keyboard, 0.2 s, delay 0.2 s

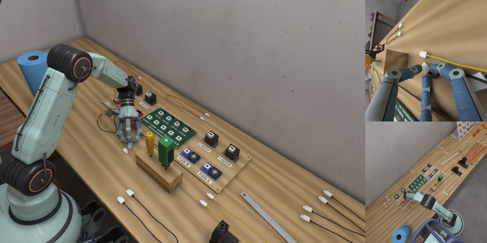R -196 800 719, 13 61 -78, -9 80 60, 20, tips 0 -18 146, 16 8 147, -15 8 147. Base. Camera 1679, 3 69 73, 100 -4 0

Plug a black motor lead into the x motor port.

> a1 f1 s1 x14 thumb 0 3 0 index -4 -2 0 middle 2 -2 0
